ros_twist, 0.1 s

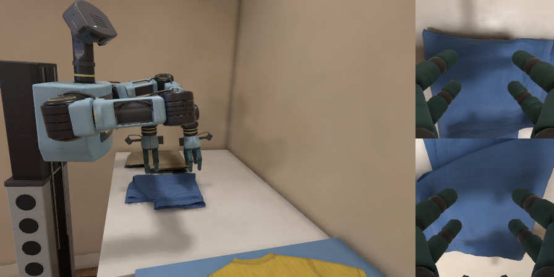R 264 73 110, 6 0 -100, -11 99 -1, 52, tips 19 -34 131, 19 34 131, -19 34 131, -19 -34 131. L 436 91 110, 13 1 -99, 11 -99 0, 52, tips 19 34 131, 19 -34 131, -19 -34 131, -19 34 131. Base. Camera 304 -890 492, 18 95 -26, 98 -17 7

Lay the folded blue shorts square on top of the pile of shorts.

right_twist: {linear: {x: -0.042, y: 0.103, z: 0.011}, angular: {x: -0.02, y: 0.13, z: 0.04}}
right_gripper: {position: 0.053}
right_thumb: {thumb_x: 0.000, thumb_y: 0.000, thumb_z: 0.000}
right_index: {index_x: 0.000, index_y: 0.000, index_z: 0.000}
right_middle: {middle_x: 0.000, middle_y: 0.000, middle_z: 0.000}
right_ring: {ring_x: 0.000, ring_y: 0.000, ring_z: 0.000}
left_twist: {linear: {x: -0.010, y: 0.107, z: 0.007}, angular: {x: 0.01, y: -0.06, z: -0.01}}
left_gripper: {position: 0.052}
left_thumb: {thumb_x: 0.000, thumb_y: 0.000, thumb_z: 0.000}
left_index: {index_x: 0.000, index_y: 0.000, index_z: 0.000}
left_middle: {middle_x: 0.000, middle_y: 0.000, middle_z: 0.000}
left_ring: {ring_x: 0.000, ring_y: 0.000, ring_z: 0.000}
cmd_vel: {linear: {x: 0.000, y: 0.000}, angular: {z: 0.00}}
